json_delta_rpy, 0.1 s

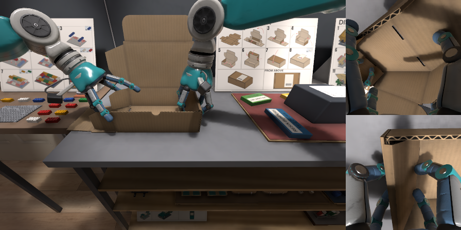R 484 -56 34, 1 7 -100, 71 70 5, 48, tips 0 -32 123, 29 0 122, 0 30 122, -31 0 122. L 485 162 51, 1 -58 -81, -13 81 -58, 121, tips 0 60 125, 79 0 120, 0 -74 123, -75 0 122. Base. Head 0 36. Camera 162 0 241, 81 0 -58, 0 -100 0

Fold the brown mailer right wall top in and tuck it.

{"right": {"position": {"x": 0.2, "y": -1.0, "z": -0.1}, "grip": 0.00, "thumb": {"thumb_x": 0.0, "thumb_y": 3.9, "thumb_z": -2.4}, "index": {"index_x": -5.6, "index_y": 0.0, "index_z": -3.4}, "middle": {"middle_x": 0.0, "middle_y": -6.0, "middle_z": -3.7}, "ring": {"ring_x": 5.4, "ring_y": 0.0, "ring_z": -3.9}}, "left": {"grip": 1.00}}
